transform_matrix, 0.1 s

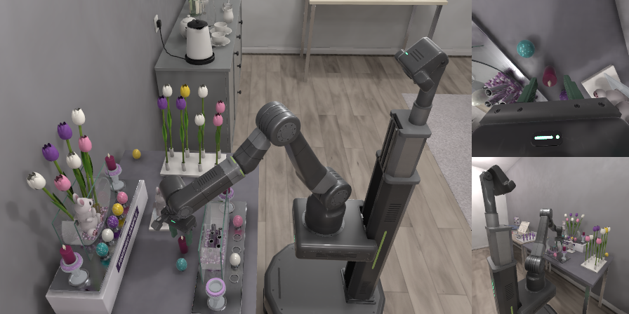R 574 212 71, 0 0 -100, 86 -50 0, 54. Base. Camera 329 1035 1123, 5 -77 -64, -100 -6 -1
matrix: 0.504 0.863 0.000 0.574 0.863 -0.504 -0.002 0.212 -0.001 0.001 -1.000 0.071; gripper: 0.054
base: 0.000 0.000 0.000

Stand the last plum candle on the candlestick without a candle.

matrix: 0.504 0.864 -0.002 0.572 0.864 -0.504 0.006 0.211 0.004 -0.005 -1.000 0.047; gripper: 0.044
